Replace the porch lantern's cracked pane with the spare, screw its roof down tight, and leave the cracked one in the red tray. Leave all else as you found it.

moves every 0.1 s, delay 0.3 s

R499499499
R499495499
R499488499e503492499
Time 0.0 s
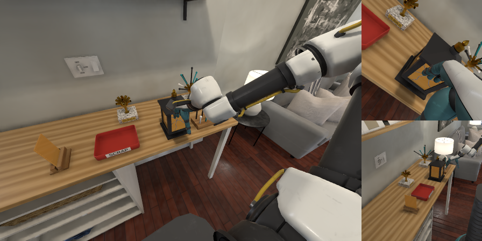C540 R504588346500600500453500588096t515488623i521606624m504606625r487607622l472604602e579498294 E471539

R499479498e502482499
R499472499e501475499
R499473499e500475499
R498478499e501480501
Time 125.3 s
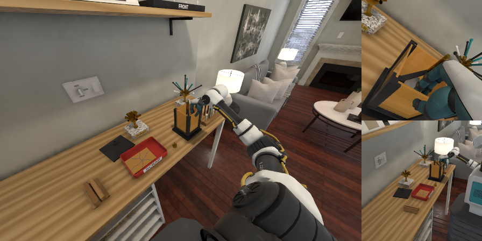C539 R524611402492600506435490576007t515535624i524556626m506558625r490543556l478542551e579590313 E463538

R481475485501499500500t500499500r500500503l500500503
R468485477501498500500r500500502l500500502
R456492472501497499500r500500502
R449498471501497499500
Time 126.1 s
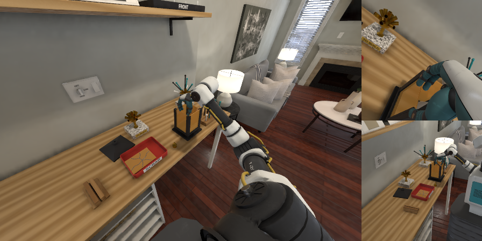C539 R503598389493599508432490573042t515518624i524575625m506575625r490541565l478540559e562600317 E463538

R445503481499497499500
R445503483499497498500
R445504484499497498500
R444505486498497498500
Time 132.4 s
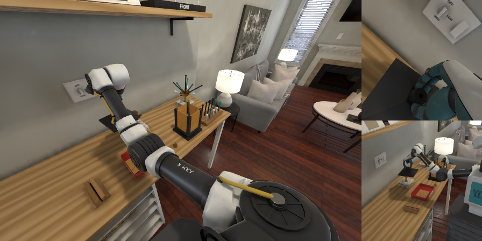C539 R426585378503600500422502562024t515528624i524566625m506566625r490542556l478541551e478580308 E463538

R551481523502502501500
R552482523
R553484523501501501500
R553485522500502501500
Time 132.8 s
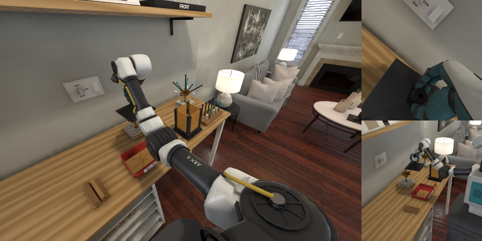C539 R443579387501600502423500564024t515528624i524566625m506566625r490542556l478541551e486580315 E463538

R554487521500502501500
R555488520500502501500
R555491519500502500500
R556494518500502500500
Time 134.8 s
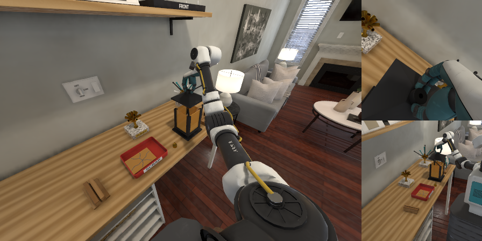C539 R515579412500600500430500571024t515528624i524566625m506566625r490542556l478541551e539577333 E463538

R499521498
R500519498
R500516498
R500511498501500501500
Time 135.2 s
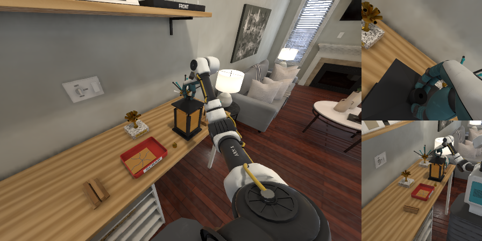C539 R515589412500600500430500571024t515528624i524566625m506566625r490542556l478541551e543584330 E463538

R500508498
hold
hold
hold
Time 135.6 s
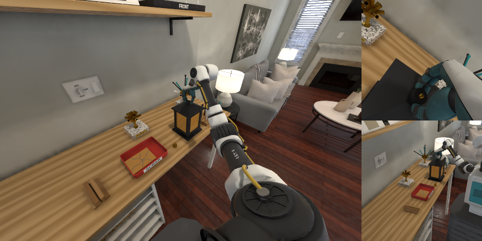C539 R515595412499600501430499571024t515528624i524566625m506566625r490542556l478541551e546587328 E463538

R499498498t501514496i499493498m500494498
R499497498t500505499i500497499m500498499
Rt500499500i500501500m500501500
R499494498t500497500i500503500m500503500
R500485498t500495500i500505500m500505500
R499476496t500492500i500508500m500508500r500500503l500500503
R493478488500499499500i500506500m500506500r500499504l500499503
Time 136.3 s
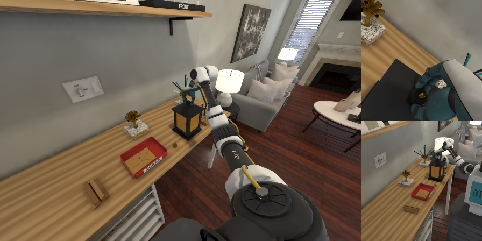C539 R515595412499600501430499571026t515526624i524567625m506567625r490542556l478541551e546588328 E463538

R485486477500498500500t501497500r500498507l501498506
R477501465500496500500r500499504
R473513457500495500500r500500504l500500503
R472526455500494500500r500500502l500500502
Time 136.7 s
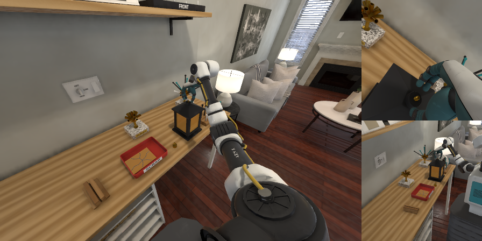C539 R513588409499600501429499571042t514518624i524575625m506575625r490542559l478541554e544586329 E463538

R474534458499493500500r500500502l500500502
R478542463499493500500r500500502
R482547466499493500500
R486551470499493500500r500499501
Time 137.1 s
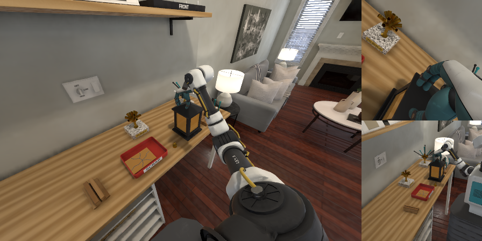C539 R504593396499600502425499566042t515518624i524575625m506575625r490541564l478540558e548595324 E463538

R489553473499493500500
R491554477500494500500
R494552479500495500500
R496542483500495500500
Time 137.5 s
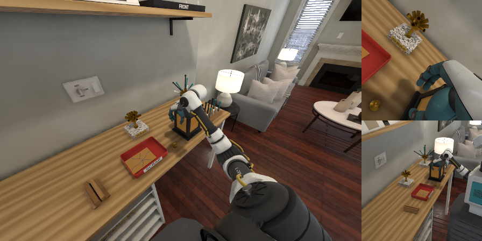C539 R496615381500600500418500558042t515519624i524575625m506575625r490540566l479539559e554610311 E463538

R497529488
R498514494500498500500
R499505497
hold
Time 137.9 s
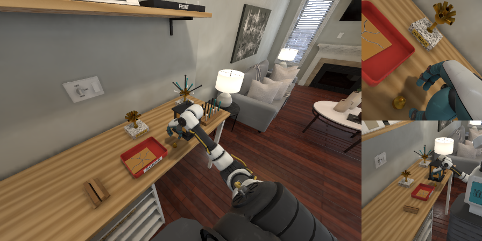C539 R494633374500600500415500552042t515519624i524575625m506575625r490540566l479539559e556617303 E463538

hold
hold
hold
hold
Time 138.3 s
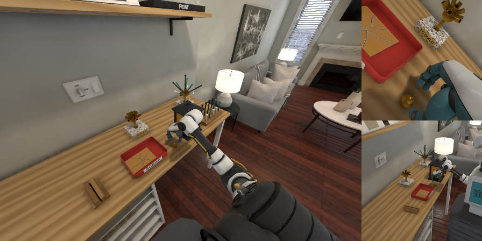C539 R493637373500600500414500551042t515519624i524575625m506575625r490540566l479539559e556618301 E463538

hold
R499498500
hold
R499498499
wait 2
R499509499
R498519499
R498524498
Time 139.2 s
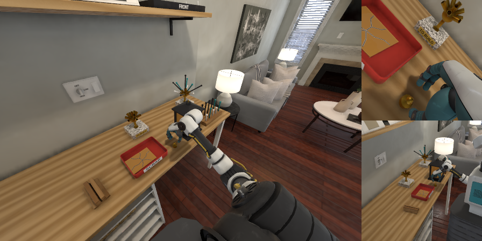C539 R493637373500600500414500551042t515519624i524575625m506575625r490540566l479539559e556618301 E463538

R499521499
R500519499
R500517499
R500510499
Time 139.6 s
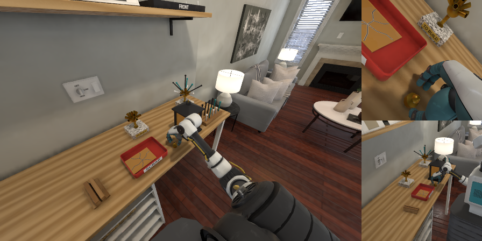C539 R493644373500600500414500551042t515519624i524575625m506575625r490540566l479539559e555621299 E463538

hold
hold
hold
Rt500511500i500489500m500489500
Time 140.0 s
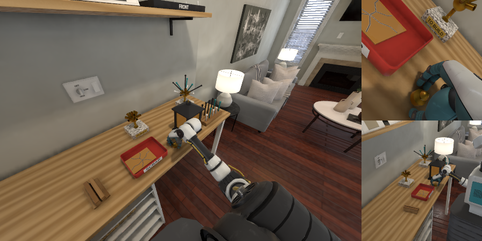C539 R493651373500600500414500551042t515519624i524575625m506575625r490540566l479539559e554623296 E463538

hold
Rt500501500i500499500m500499500
Rt500505499i499500500m500499499r500500499
Rt501512497i499496499m500496498r500500497l500500498
Rt502521494i499489497m500490497l501500497
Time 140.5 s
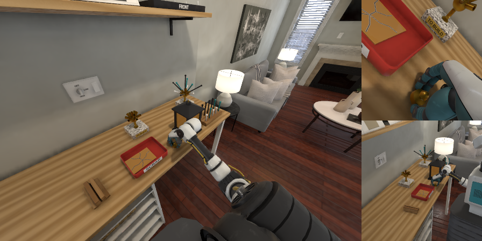C539 R493650373500600500414500551027t515526624i524567625m506568625r490540566l479539559e554623296 E463538

Rt501517495i499491498r500500497
Ri499491498m500491497r500500497l501501498
R499495499t501516495r500500497l500500498
R499490498r500500497l500500498
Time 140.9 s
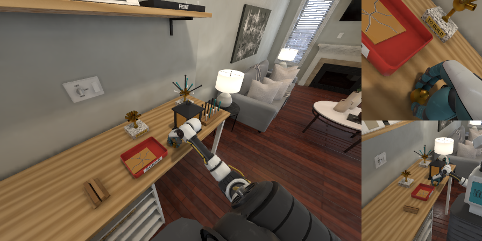C539 R493650373500600500414500551022t516529623i524567625m506567624r490540563l479540557e554623296 E463538

R499477500501499499500t502517495r500500497l500500498
R498462503501498499500
R497450509501496498500r500501498l500501498
R496444516501494498500
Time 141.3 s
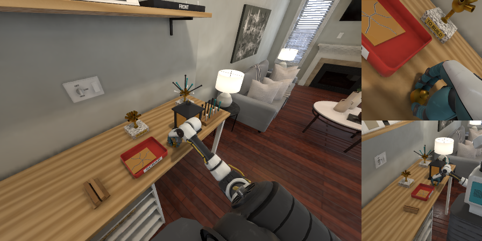C539 R493648373500600500414500551022t515529624i524566625m506567624r490540560l479540554e554622297 E463538

R495444521500492498500
R495444526499492499500r499501499l500501499
R498444528498492500500
R501446529498493500500
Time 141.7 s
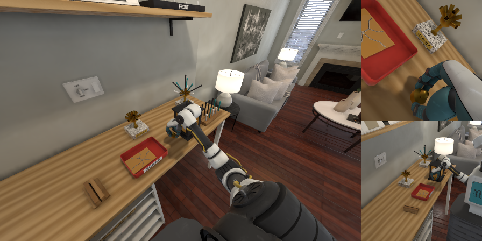C539 R492627379503600501410502544022t515529624i524566625m506567624r491541558l478541552e549614309 E463538

R506447530498493501500r500501499l500500499
R510448531498494501500
R517451531499494501500
R524455531500495501500
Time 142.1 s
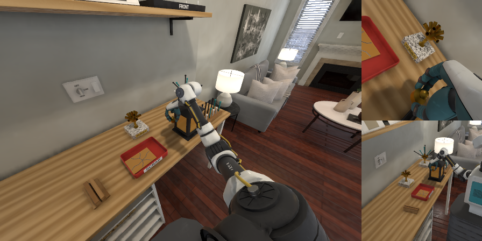C539 R492606391502600498406503534022t515529624i524566625m506567624r490542557l478542551e538599323 E463538

R532461529501495501500
R538467527502495501500
R537475521503496501500
R531482515
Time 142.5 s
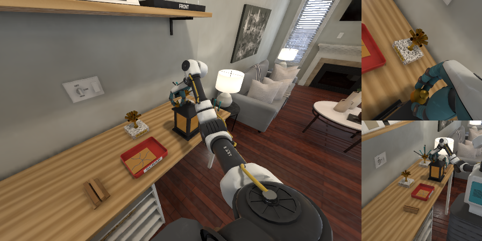C539 R501588404501600497404502527022t515529624i524566625m506567624r490542556l478542551e533577333 E463538

R519490508502499500500
R509495502
hold
hold
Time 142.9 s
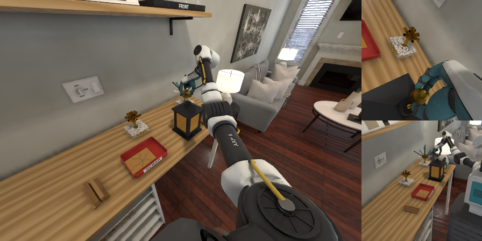C539 R513582411500600499403500523022t515529624i524566625m506567624r490542556l478542551e533564336 E463538

hold
hold
hold
R500498496
R500498495
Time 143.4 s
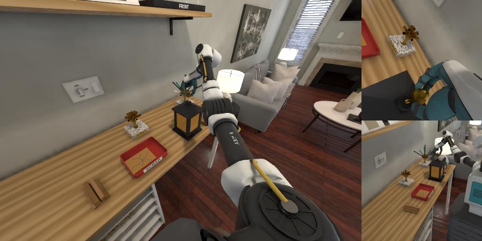C539 R514581412500600500403500523022t515529624i524566625m506567624r490542556l478542551e534561336 E463538

hold
R500497497500499500500
R500497497
hold
R500502497
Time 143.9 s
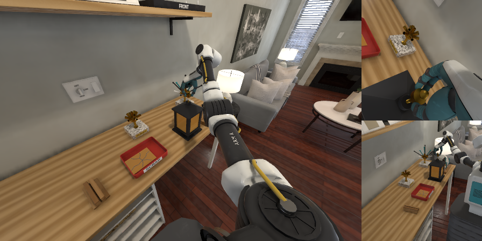C539 R514582412500600500403500523022t515529624i524566625m506567624r490542556l478542551e534562336 E463538

R500508497
R500513497
R500512497
R500510498
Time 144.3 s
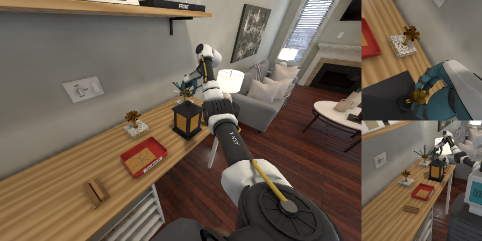C539 R515582412500600500402500522022t515529624i524566625m506567624r490542556l478542551e535563336 E463538

R500509497
R500507497500506500500
R500503497500518500500
R499499497500528500500
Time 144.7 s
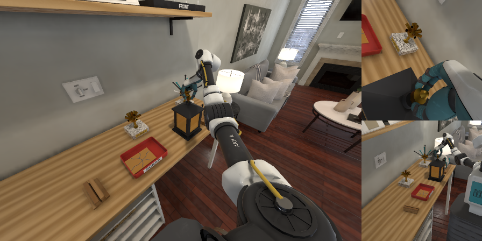C539 R515588412500600500402500522022t515529624i524566625m506567624r490542556l478542551e536567335 E463538

R499499497500533500500
R499499498500542500500t504517495r500501500
R499499498500550500500
R499499497500555500500
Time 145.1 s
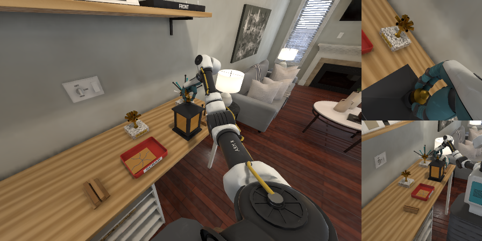C539 R515589412500600500412500547022t514529624i524566625m506567624r490542556l478542551e542579332 E463538

R499499497500556500500
R499499498500556500500
R499499498500557499500
R499499498500557499500
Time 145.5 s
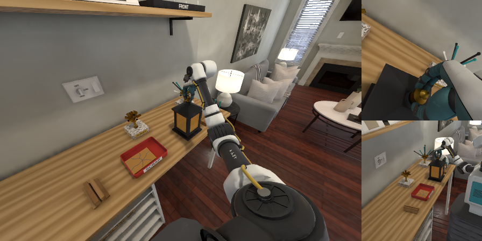C539 R514589412500600500461500592022t515530624i524566625m506567624r490543556l478542551e537590328 E463538

R499499498499557499500
R499499498499556499500
R499499498499554499500
R499499498500545499500
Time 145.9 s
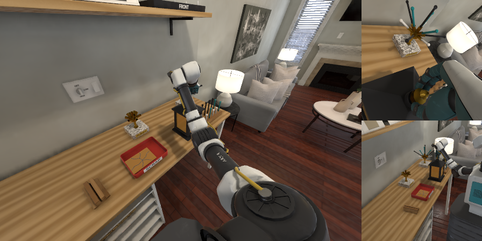C539 R514589412499600500528500596022t516529624i524566625m506567624r490543556l478542551e524591327 E463538

R500499498500535499500
R500499498500529499500
R500499498500527500500
R500499498500518500500
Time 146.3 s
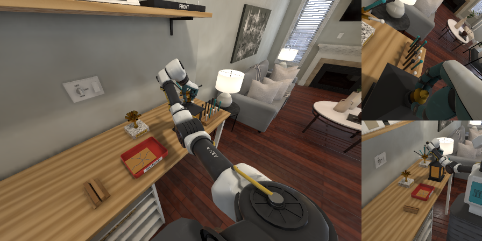C539 R514589412499600500587500549022t516529624i524566625m506567624r490543556l478542551e508575329 E463538

hold
hold
R500499497500500500500
hold
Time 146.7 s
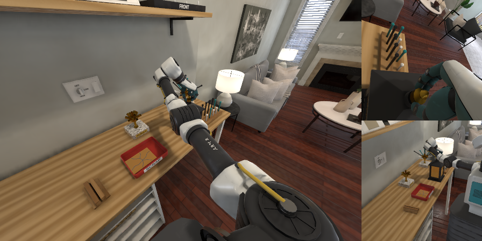C539 R514589412500600500598500521022t516529624i524566625m506567624r490543556l478542551e505565331 E463538

R500499498500499500500t502509498i499495499m500496499
R500499498500497500500t500501500i500499500m500499500
R500499498500490500500t500498500i500502500m500502500
R500499498500480500500t500497500i500503500m500503500
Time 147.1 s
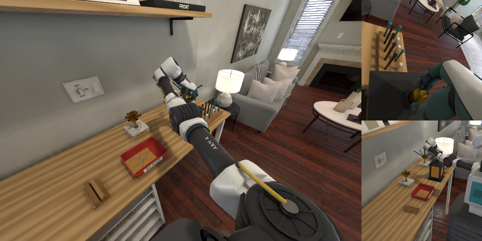C539 R514589412500600500598500519022t516529624i524566625m506566624r490543556l478542551e505564330 E463538

R500499498500471500500m500503500
R500498498500466500500
R501497498500459500500t499498500i500501500m500499500r500499502l500499501
R500497498500451500500m500500501r500498504l501497503
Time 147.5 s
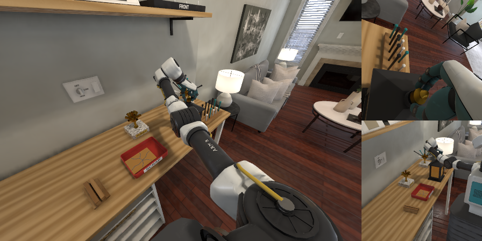C539 R514590412500600500593500537028t516526624i524569625m506569625r490543556l478542551e507575329 E463538

R500498498500446500500t499498500r500499503l501498505
R500498498500445500500m500501500r500499506
R500497498501445500500l500500502
R500497498501445501500r500499505l500500502
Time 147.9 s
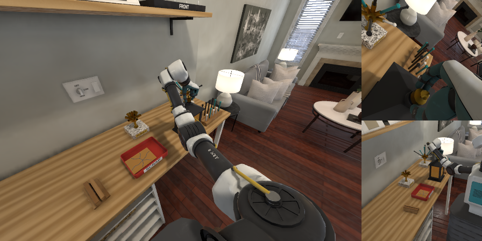C539 R515590412500600500563500578030t516524624i524570625m506569625r490542558l478540552e515586328 E463538

R500497498500445501500r500500502
R500497498499444501500r500500502l500500502
R500497499500445501500
R500497499500446501500l501500502
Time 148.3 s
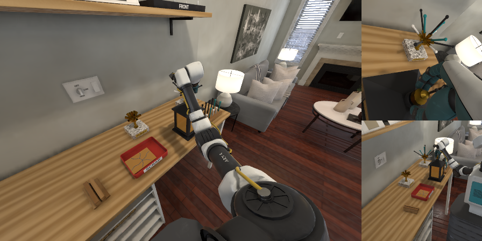C539 R514590412501600500492500600032t515524624i524570625m506570625r490540564l478539556e532591328 E463538

R500497499500453501500
R499497498500461501500
R500498498500467501500
R500498498500476500500
